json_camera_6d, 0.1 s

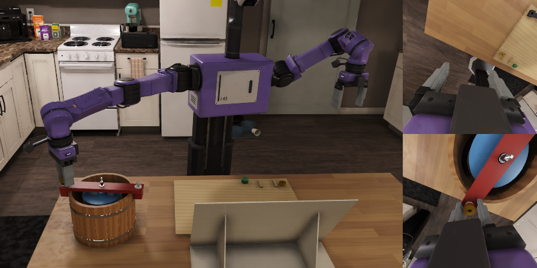R -420 139 1193, -2 90 43, 65 34 -68, 35. L 548 -114 1437, -3 91 41, -94 11 -32, 94. Base. Camera 1695, 3 -91 -41
{"right": {"position": [-0.420, 0.139, 1.193], "rotation": [0.762, -0.263, 0.592, 0.647, 0.340, -0.683], "gripper": 0.035}, "left": {"position": [0.548, -0.114, 1.437], "rotation": [0.341, 0.396, -0.853, -0.940, 0.114, -0.322], "gripper": 0.094}, "base": [0.000, 0.000, 0.000]}

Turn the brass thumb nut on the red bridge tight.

{"right": {"position": [-0.426, 0.138, 1.196], "rotation": [0.245, -0.409, 0.879, 0.969, 0.134, -0.208], "gripper": 0.035}, "left": {"position": [0.548, -0.114, 1.437], "rotation": [0.340, 0.397, -0.853, -0.940, 0.114, -0.322], "gripper": 0.094}, "base": [0.000, 0.000, 0.000]}
